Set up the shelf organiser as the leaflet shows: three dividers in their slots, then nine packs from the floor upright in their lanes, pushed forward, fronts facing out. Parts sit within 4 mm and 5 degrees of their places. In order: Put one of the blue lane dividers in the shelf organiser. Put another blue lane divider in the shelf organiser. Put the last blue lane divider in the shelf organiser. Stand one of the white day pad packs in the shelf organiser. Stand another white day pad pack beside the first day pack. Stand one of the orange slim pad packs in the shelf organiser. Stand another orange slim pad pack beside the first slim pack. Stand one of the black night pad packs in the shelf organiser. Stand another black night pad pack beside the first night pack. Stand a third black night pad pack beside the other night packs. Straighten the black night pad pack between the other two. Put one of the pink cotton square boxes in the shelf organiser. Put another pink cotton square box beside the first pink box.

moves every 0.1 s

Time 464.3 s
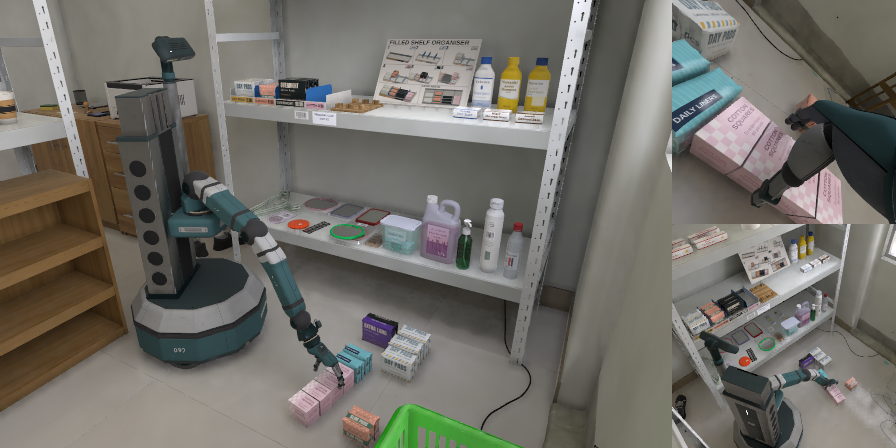C523 R493788573501600501577500436096t515485621i521609622m504610624e427665621

R500521500e500521500
R500519500e501518499
R500514500e502512498
R500507500e502506498
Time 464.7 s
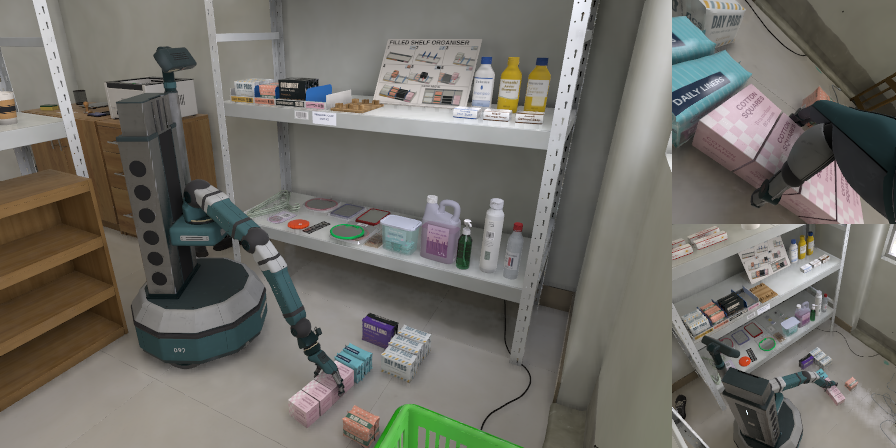C523 R493796573501600501577500436096t515485621i521609622m504610624e427673621

hold
hold
hold
R500501500
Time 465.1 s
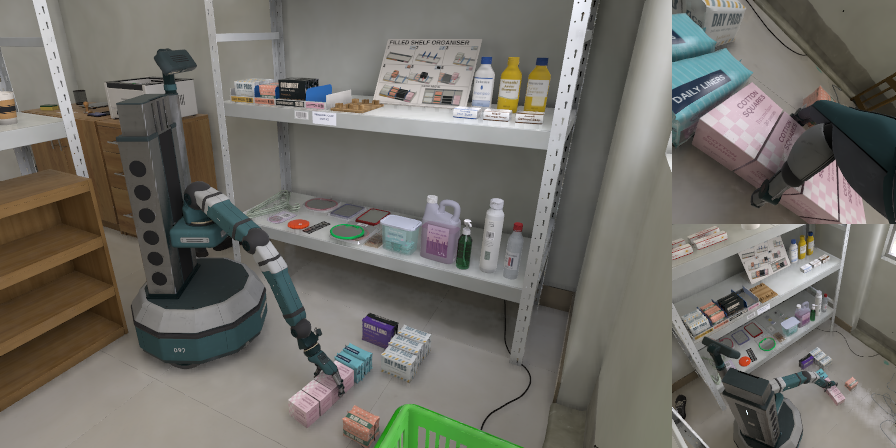C523 R493797573501600501577500436096t515485621i521609622m504610624e428673621

hold
Rt500511503i500489503m500489502
Rt500512503i500487503m500488502
Ri500489502m500489501
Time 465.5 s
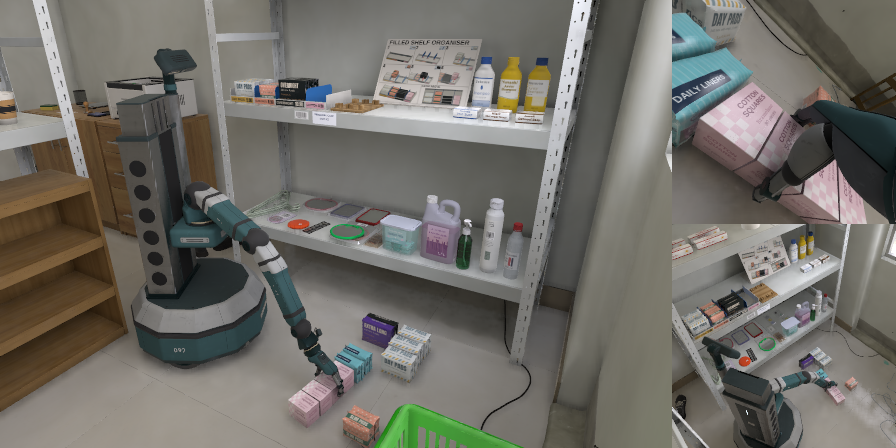C523 R493797573501600501577500436095t515491623i521601625m504602625e428673621

Ri500492501m500495500
Rm500495500
Rt500499500i500491500m500493500
Rt500504502i500489501m500492500
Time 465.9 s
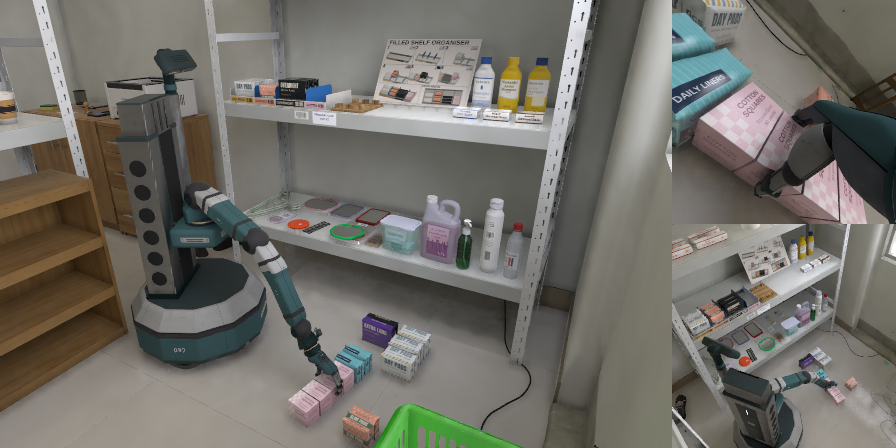C523 R493797573501600501577500436087t515492624i521594625m504595625e428673621

Rt500510503i500487501m500491500
Rt500514504i500488501m500492500
hold
hold
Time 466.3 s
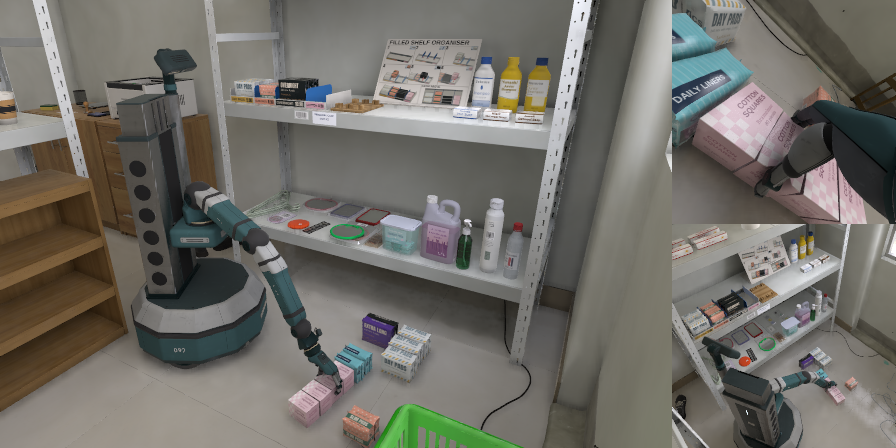C523 R493797573501600501577500436080t515495625i521589626m504591626e428673621

hold
hold
R499494500
R499486500
R497473501
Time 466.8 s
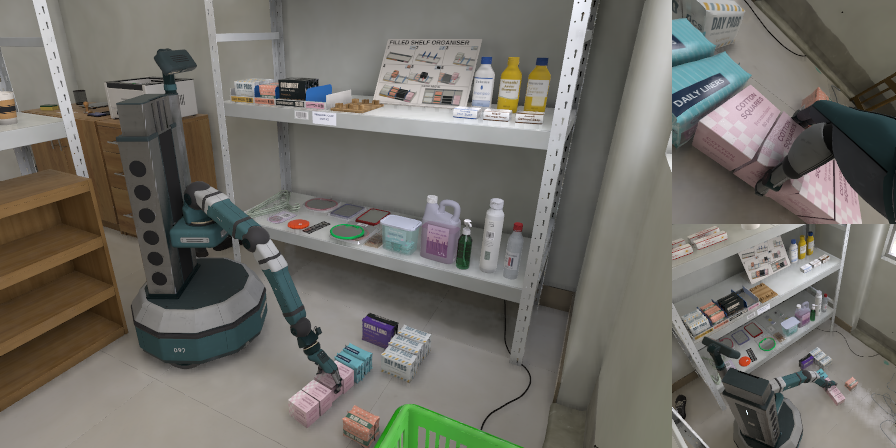C523 R493794573501600500577500436079t515495625i521589626m504591625e428670620

R494464504
R488460510
R480463516501500501500
R471471523
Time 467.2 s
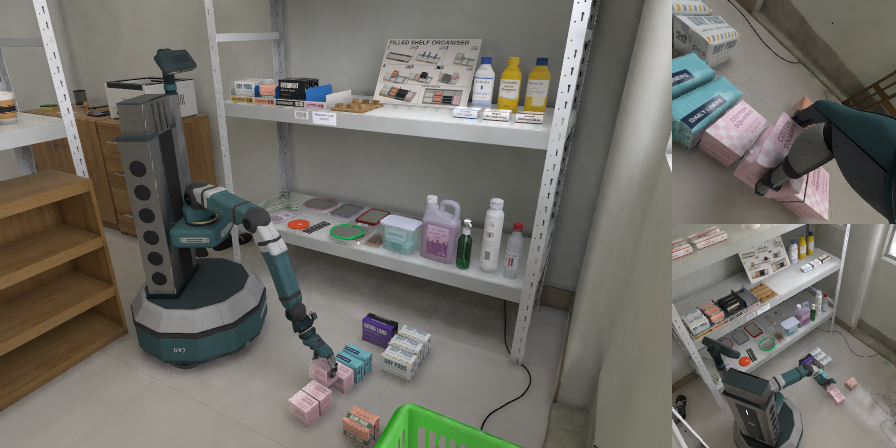C523 R488779577501600500577499436079t515496625i521589626m504591625e431648618

R465482528
R462494531
R462505530
R466518526
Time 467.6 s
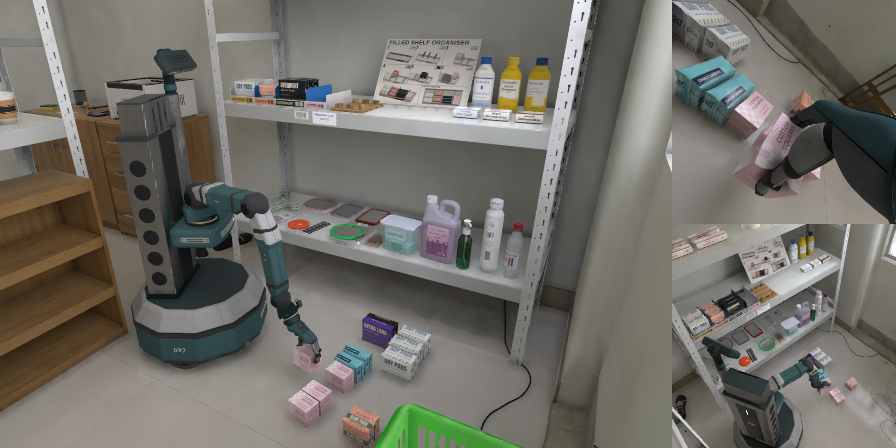C523 R472775589501600500577500436079t515496625i521589626m504591625e430637618

R473528521
R481536515
R489538509
R494532505
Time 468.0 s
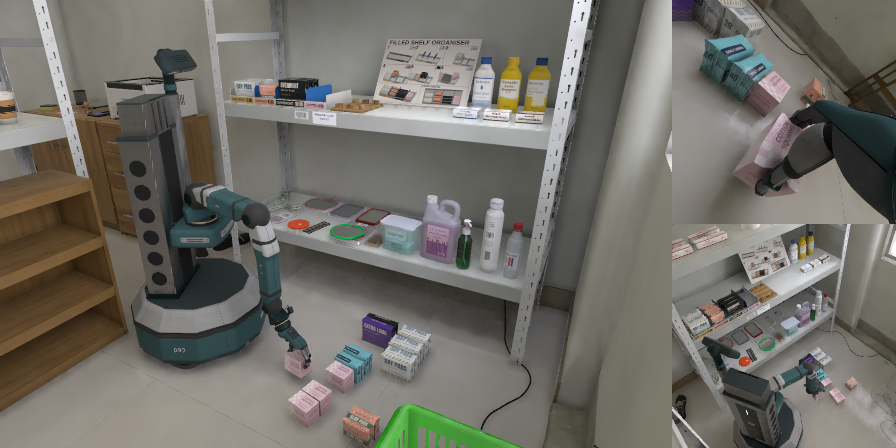C523 R464789596500600501577500436079t515496625i521588626m504591625e431649618

R497524502
R499515500
R500509500
R500504500
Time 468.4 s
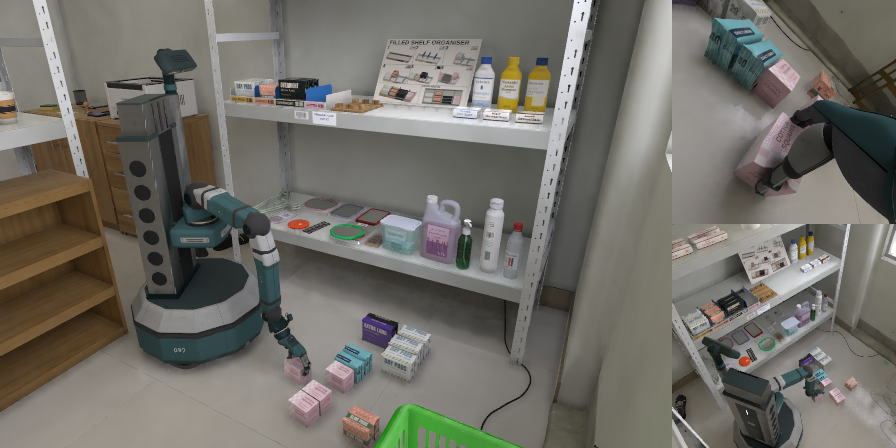C523 R463797596500600501577500436078t515496625i521588626m504590626e430656618

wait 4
Rt501508502i499494500m500497500
Rt501505501i499500500m500501500
Rt501501500i500508500m500506500
Rt501500500i500509500m500508500
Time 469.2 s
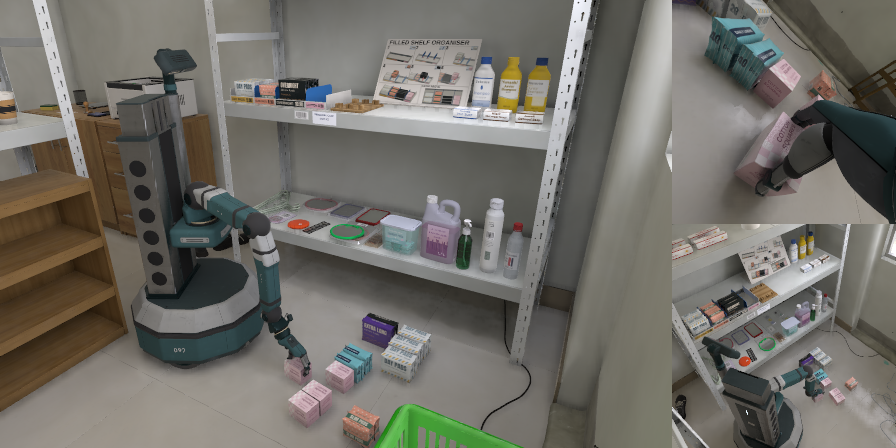C523 R463797596500600501577500436082t514495625i521592626m504593626e430656618

Rt501500499i500508500m500507500
Ri500505499m500503499
Rt501500500i500501500
Rt501502501i500497500m500498500
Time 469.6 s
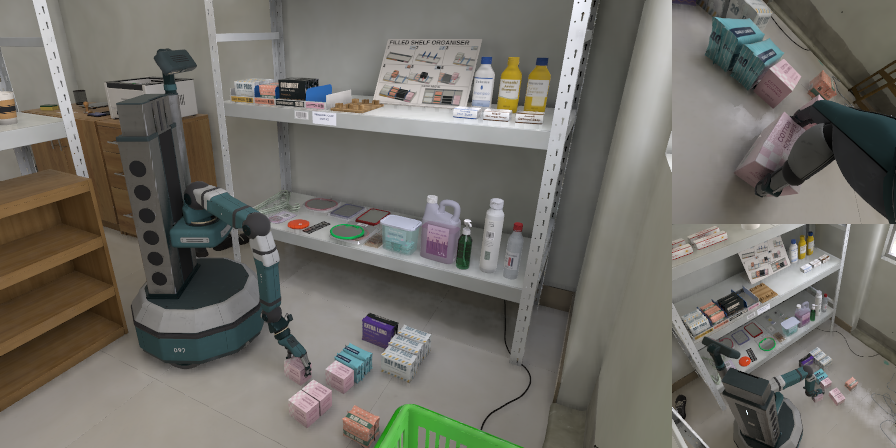C523 R463797597500600501577500436090t514494624i521600625m504598625e430657618

Ri500496501m500497501
hold
Ri500498500
R500500499501503498500i500498500
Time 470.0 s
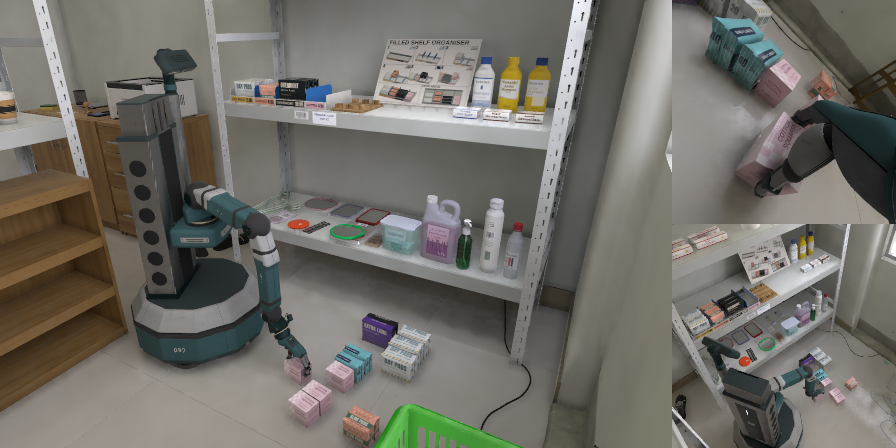C523 R463797596500600501577500436087t515494625i521597626m504596626e430656618

R499500499503508496500
R499501499507514492500t501503500
R498501499510522487500
R497501499512527482500
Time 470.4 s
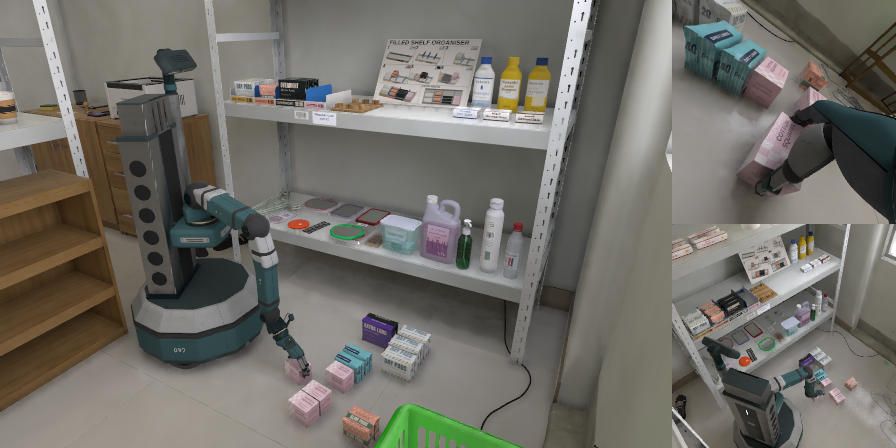C523 R463797596513599509562499422085t515496625i521597626m504595626e429658617

R496501499512530478500m500500499
R497500499511528475500
R496501499509526473500
R496502500507522473500
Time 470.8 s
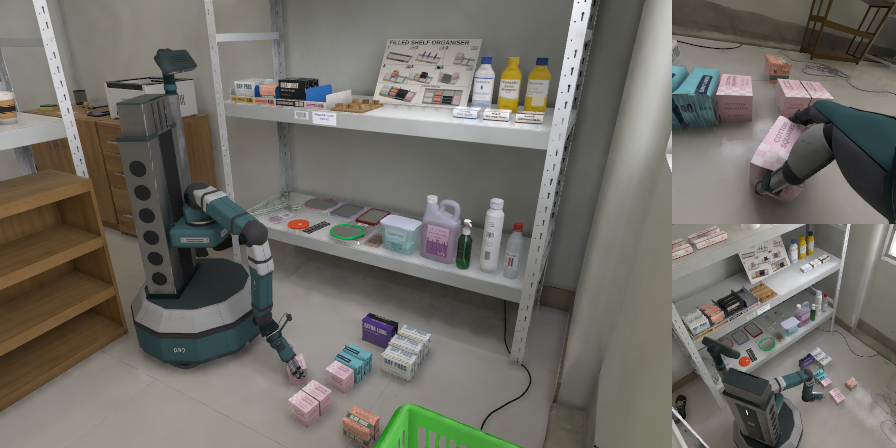C523 R463796596551585512525499403086t515495624i521597625m504595625e427665617

R496502500505517474500i500498500m500499500
R497502500503513478500
R498502500502508484500
R499502500501504491500t501500500i499500500m500501500
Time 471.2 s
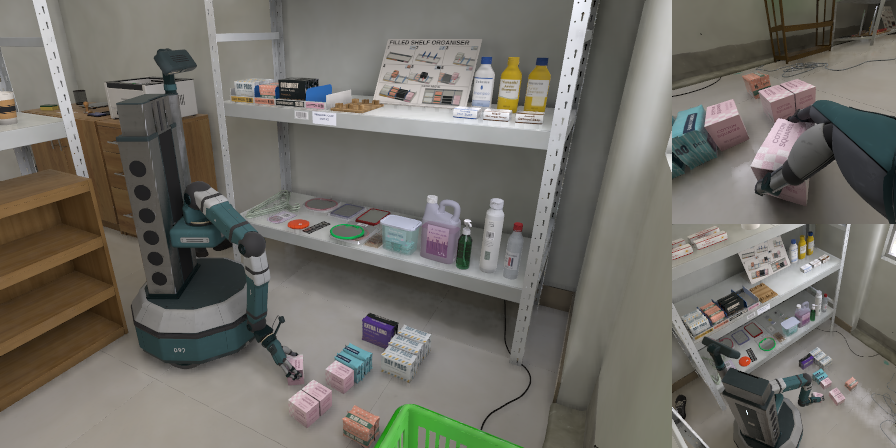C523 R463796596576565504505500400085t515495624i522597625m504595625e424676618

R499501500t500496499i499505499m500507500
Rt500491498i499510498m500512499
Rt500490497i500511497m500513498
Ri500509497m500511498
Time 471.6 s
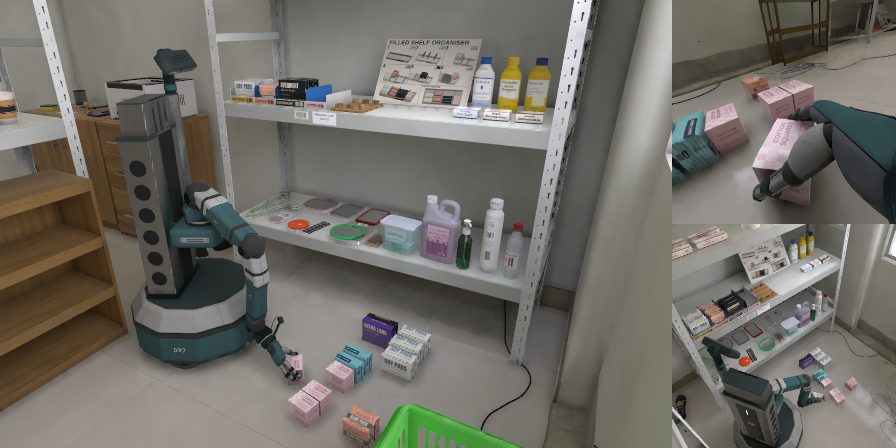C523 R463796596578563503504500400096t515488623i522606623m504606624e424678619

Ri500506498m500505499
Ri499503499m500501500
Ri500499501
hold
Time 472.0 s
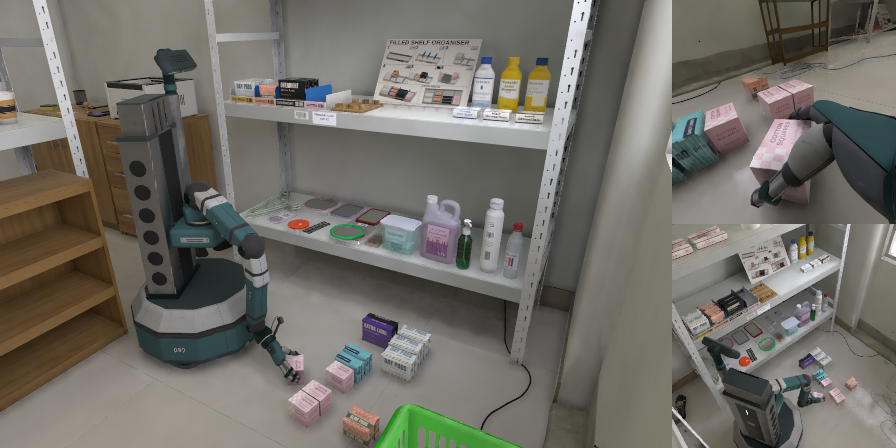C523 R463796596578563503504500400096t515485621i521612621m504610623e424678619

Ri500498501
hold
R500498500
R500494500500499501500i500499500
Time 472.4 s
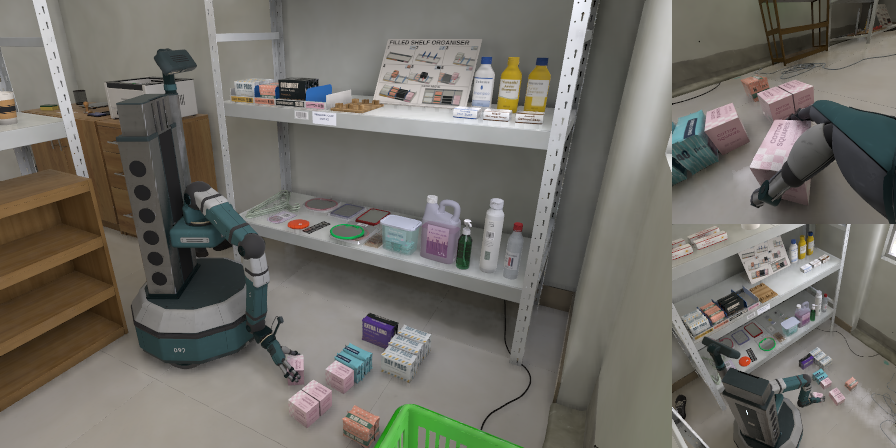C523 R463796596578563503504500400096t515484621i521610622m504610623e424677619

R501487500499498504500
R502480500499496507500
R502478500498493512500
R502479500497490518500
